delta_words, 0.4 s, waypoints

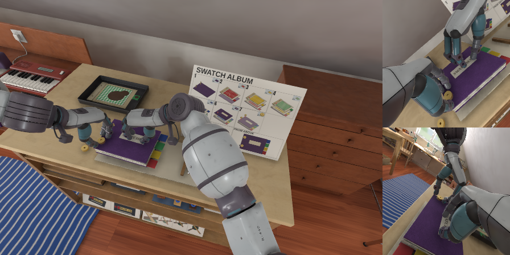R -158 573 416, -28 96 7, -93 -28 24, 26, tips 22 35 153, 30 81 154, 6 81 154. L -288 575 407, 0 100 0, -46 0 -89, 30, tips 22 -33 153, 34 -84 155, 8 -83 154. Base. Camera 672, 6 77 64, 100 -7 0

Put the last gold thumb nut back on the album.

R down 1 away 1 tipaway 0 open 1t499499500i500501500m500501500 L up 6 ccw 10 open 1t500501500i501501500m501500501
